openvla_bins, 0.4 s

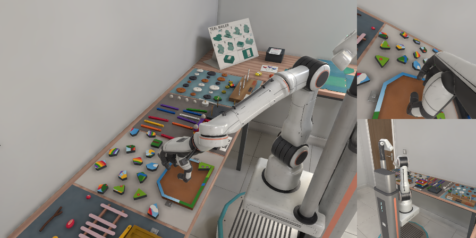R -16 209 1003, -5 83 56, -71 -42 56, 24, tips 23 35 155, 24 98 157, 9 62 105, -14 57 93, -31 55 84. Camera 787, -1 -82 -57

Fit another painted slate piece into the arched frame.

65 148 106 127 177 162 45 128 128 128 128 128 128 128 128 128 128 128 128 128 128 128
